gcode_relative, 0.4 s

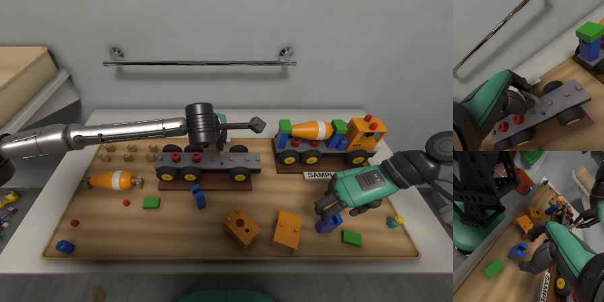R 321 -256 847, -1 -1 -100, -8 100 -1, 54, tips 15 12 124, 24 81 125, 6 81 126, -10 40 66, -21 39 59. L 517 17 863, 8 -6 -100, -100 1 -8, 6, tips 15 -36 124, 23 -59 125, 6 -55 125, -10 -43 56, -22 -42 51. Base. Head 0 43. Camera 136 0 1291, 64 0 -77, 0 -100 0

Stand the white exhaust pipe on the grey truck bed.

T1 G91 G1 X0.0 Y0.0 Z0.0 A0.0 B0.0 C0.0 S53.9
T2 G91 G1 X-0.5 Y-0.1 Z-2.8 A0.6 B-0.1 C0.0 S0.0
